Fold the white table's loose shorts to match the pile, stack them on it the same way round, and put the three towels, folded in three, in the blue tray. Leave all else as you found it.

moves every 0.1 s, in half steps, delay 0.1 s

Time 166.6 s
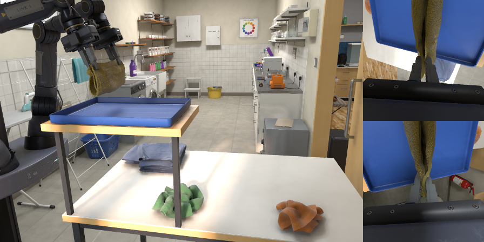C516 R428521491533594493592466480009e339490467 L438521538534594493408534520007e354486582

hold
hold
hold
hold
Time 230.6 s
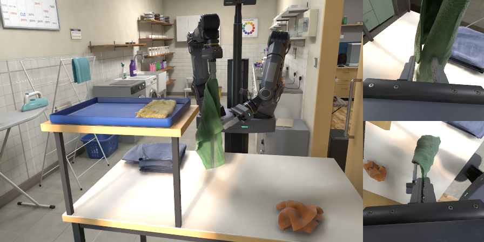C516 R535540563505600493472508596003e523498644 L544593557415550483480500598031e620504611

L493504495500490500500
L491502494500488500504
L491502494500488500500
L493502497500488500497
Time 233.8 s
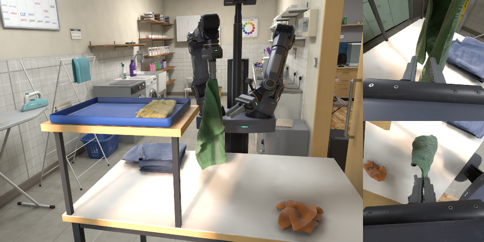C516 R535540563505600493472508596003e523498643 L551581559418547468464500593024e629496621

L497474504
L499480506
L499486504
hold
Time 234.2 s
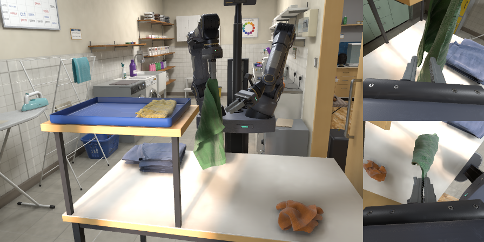C516 R535540563505600493472508596003e523498643 L550576559418547468464500593024e630494624

L500496502
hold
hold
hold
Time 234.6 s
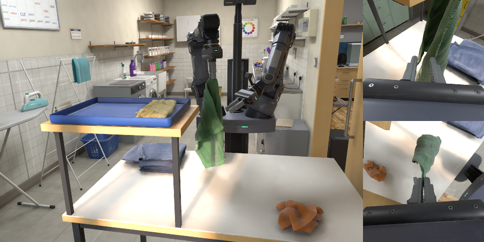C516 R535540563505600493472508596003e523498643 L550576559418547468464500593024e631494625

hold
hold
hold
hold
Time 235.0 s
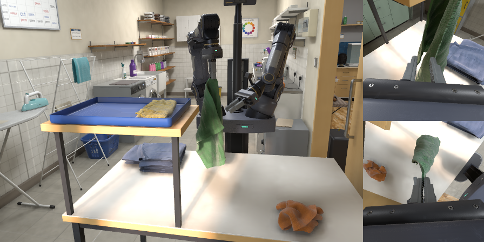C516 R535540563505600493472508596003e523498643 L550576559418547468464500593024e631494625

hold
hold
hold
hold
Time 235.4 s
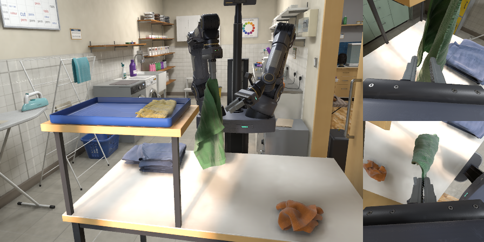C516 R535540563505600493472508596003e523498643 L550576559418547468464500593024e631494625

hold
hold
hold
hold
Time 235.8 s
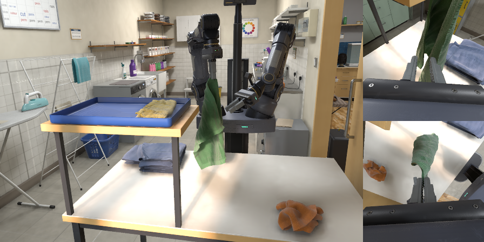C516 R535540563505600493472508596003e523498643 L550576559418547468464500593024e631494625

hold
hold
hold
hold
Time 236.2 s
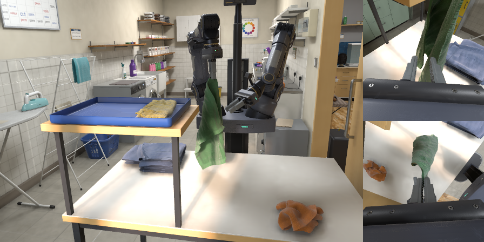C516 R535540563505600493472508596003e523498643 L550576559418547468464500593024e631494625

hold
hold
hold
hold
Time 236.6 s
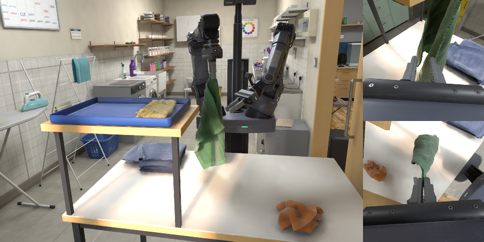C516 R535540563505600493472508596003e523498643 L550576559418547468464500593024e631494625

hold
hold
hold
hold
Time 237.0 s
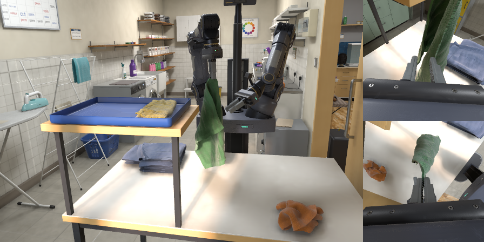C516 R535540563505600493472508596003e523498643 L550576559418547468464500593024e631494625

hold
hold
hold
hold
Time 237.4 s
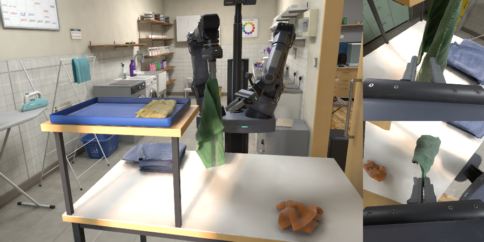C516 R535540563505600493472508596003e523498643 L550576559418547468464500593024e631494625

hold
hold
hold
hold
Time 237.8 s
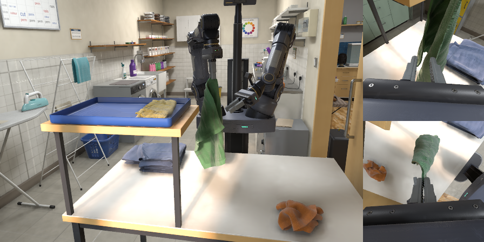C516 R535540563505600493472508596003e523498643 L550576559418547468464500593024e631494625

hold
hold
hold
hold
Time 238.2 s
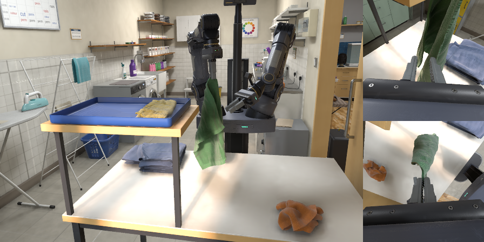C516 R535540563505600493472508596003e523498643 L550576559418547468464500593024e631494625

hold
hold
hold
hold
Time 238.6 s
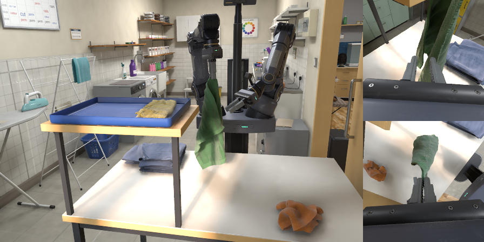C516 R535540563505600493472508596003e523498643 L550576559418547468464500593024e631494625

hold
hold
hold
hold
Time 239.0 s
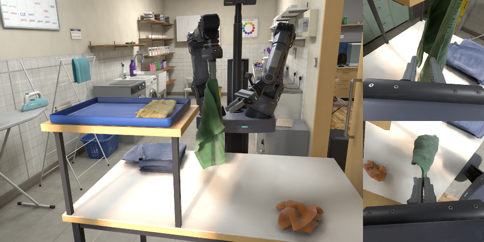C516 R535540563505600493472508596003e523498643 L550576559418547468464500593024e631494625

hold
hold
hold
hold
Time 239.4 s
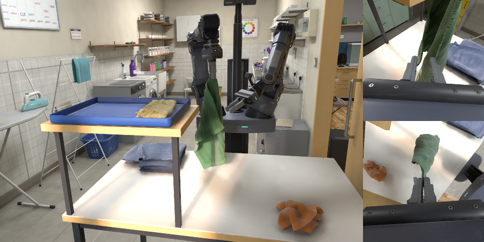C516 R535540563505600493472508596003e523498643 L550576559418547468464500593024e631494625

hold
hold
hold
hold
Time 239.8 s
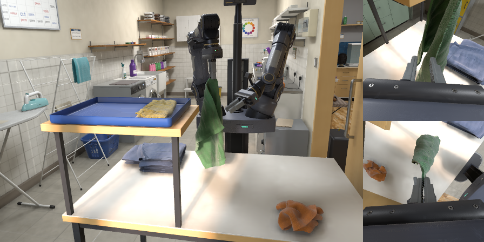C516 R535540563505600493472508596003e523498643 L550576559418547468464500593024e631494625

hold
hold
L500510498493502497500
L501522492485506491500
L500530488482510488500e475510481
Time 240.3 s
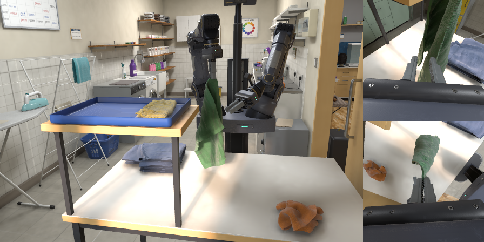C516 R535540563505600493472508596003e523498643 L550577559418547468465504594024e630494624

L501532484480512486500
L501532484478510486500
L501534486478510488500
L498534487480510488500
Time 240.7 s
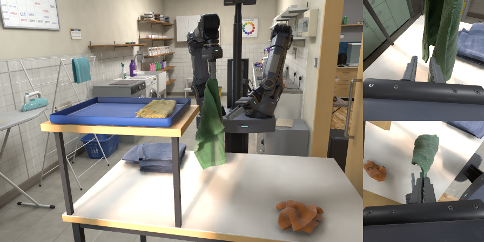C516 R535540563505600493472508596003e523498643 L550584555420551467474521594024e626496620

L494532487481508490500
L487526492489504494500
L482520497
L486510499
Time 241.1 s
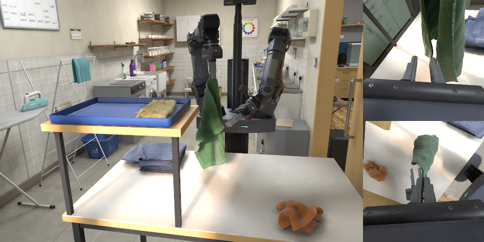C516 R535540563505600493472508596003e523498644 L549591552422552466480532593024e621500616

hold
hold
hold
hold
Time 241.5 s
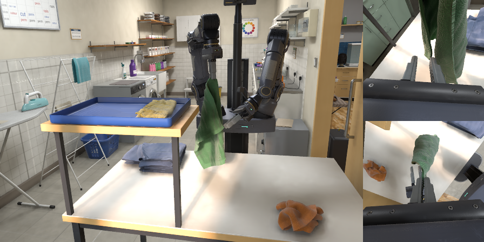C516 R535540563505600493472508596003e523498644 L547592552422552465480532593024e620501615

hold
hold
hold
hold
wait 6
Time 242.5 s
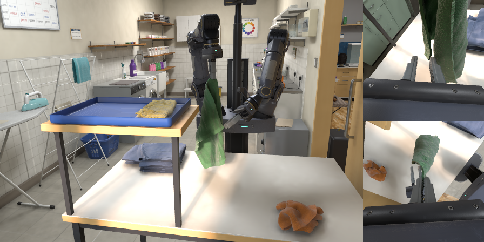C516 R535540563505600493472508596003e523498644 L547592552422552465480532593024e620501615

hold
hold
hold
hold
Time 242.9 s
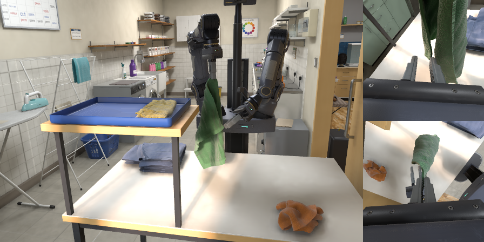C516 R535540563505600493472508596003e523498644 L547592552422552465480532593024e620501615

hold
hold
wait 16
L501500504
L500502510
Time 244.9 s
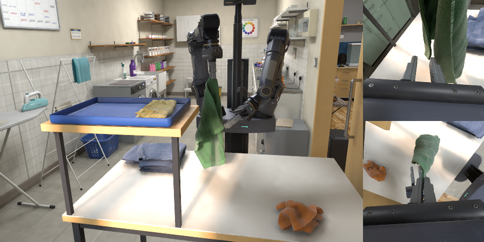C516 R535540563505600493472508596003e523498644 L547592552422552465480532593024e620501615

L497502516
L494502511
L493504503
L488508498
